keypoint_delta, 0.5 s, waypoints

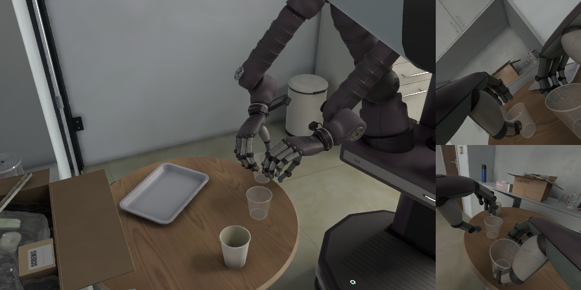R 116 755 1054, 22 87 -44, -69 -18 -70, 58, tips 15 4 140, 21 77 141, 4 76 141, -12 70 136, -27 73 121. L 139 720 952, -58 77 -27, 70 64 32, 48, tips 15 -11 140, 21 -73 140, 4 -74 140, -12 -74 136, -27 -77 121. Camera 1528, -1 55 84, 100 2 0

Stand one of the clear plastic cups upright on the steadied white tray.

R500482500489497488512503512t500504500i500496499m500497499r500500500l500499500 L500500500503503501497497499t500500500i500501500r500500500l500500500
